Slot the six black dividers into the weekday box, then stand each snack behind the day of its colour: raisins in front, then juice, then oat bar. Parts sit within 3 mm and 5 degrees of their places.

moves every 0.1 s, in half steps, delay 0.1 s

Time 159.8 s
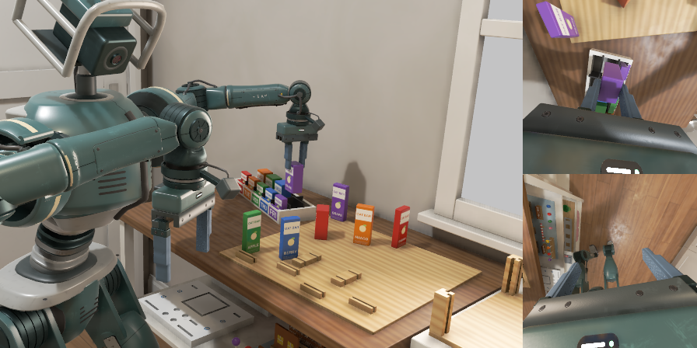C517 R474603466500600500461500408110e417559418 L529625673499600500409499458033e455576673

hold
hold
hold
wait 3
L500518500
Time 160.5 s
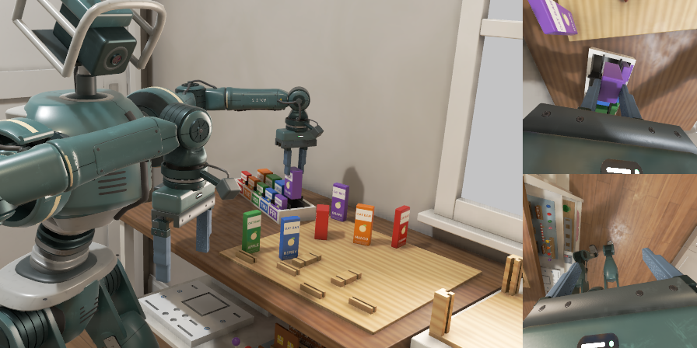C517 R474603466500600500461500408110e417559418 L529627674499600500409499458033e454576673

L500540500
L500554500
L500556500
L498546499
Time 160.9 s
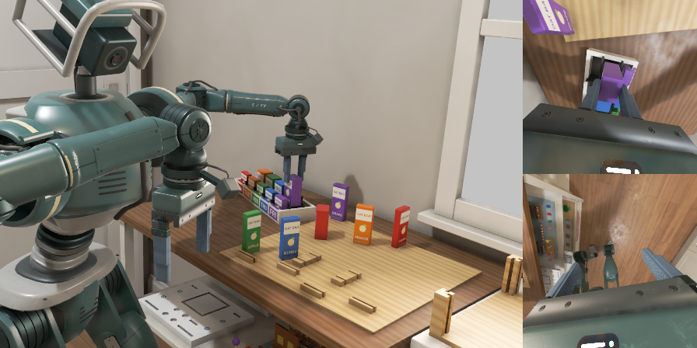C517 R474603466500600500461500408110e417559418 L529636674499600500409499458033e455575673

L498532499
L500514500
L500504500
hold
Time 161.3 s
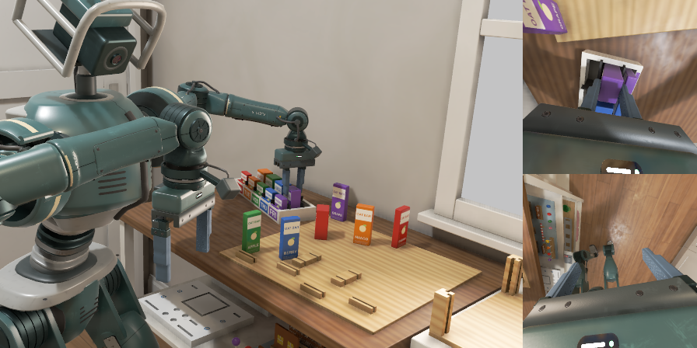C517 R474603466500600500461500408110e417559418 L528642674499600500409499458033e455575673

hold
L500500500501500498511
hold
hold
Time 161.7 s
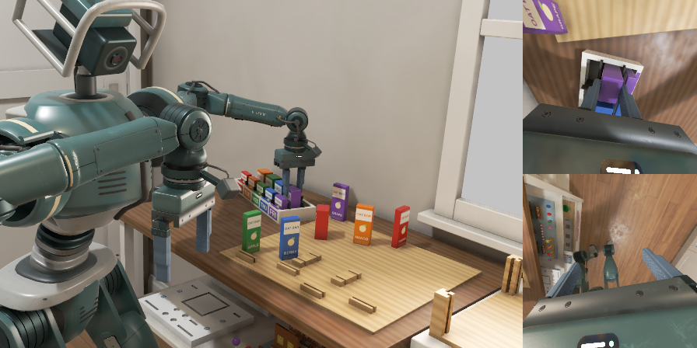C517 R474603466500600501461500408110e417559418 L528642674500600501409500458042e454575673

hold
hold
hold
L501472498e497506501
L502448494500502500506e494504500
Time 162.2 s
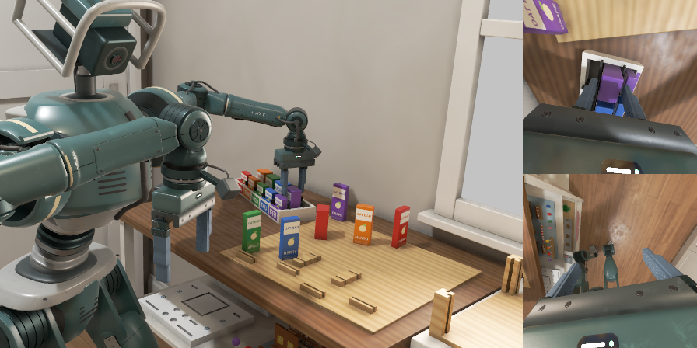C517 R474603466500600500461500408110e417559418 L528640673500600500409500458044e454576673

L512444472500508500500e509502499
L523456449500518500500
L535474427500528500500
L539492416499534502500
